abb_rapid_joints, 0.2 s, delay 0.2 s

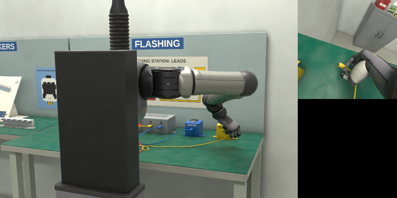R joints 88 57 73 99 57 88 -12, 523 -296 44, 43 5 -90, -32 -92 -21, 0, tips 15 31 90, 16 44 91, 6 38 53, -8 32 49. Torso joints 757. Base. Camera -1014 -549 452, 91 38 -15, 38 -92 -2
MoveAbsJ [87.5,56.9,73.1,99.2,56.6,87.7,-12.4], vmax, fine, tool0;
g_MoveTo 0.0;
Set_thumb [15.5,30.6,89.6];
Set_index [16.0,44.4,90.7];
Set_middle [5.7,37.5,52.7];
Set_ring [-8.3,31.7,49.0];
Set_torso [756.5];
Set_base [0.0,0.0,0.0];

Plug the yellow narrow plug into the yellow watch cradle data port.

MoveAbsJ [89.3,66.2,78.8,101.9,70.7,75.6,-22.2], vmax, fine, tool0;
Set_thumb [18.5,52.3,74.0];
Set_index [20.8,25.3,74.8];
Set_ring [-8.3,31.6,49.0];
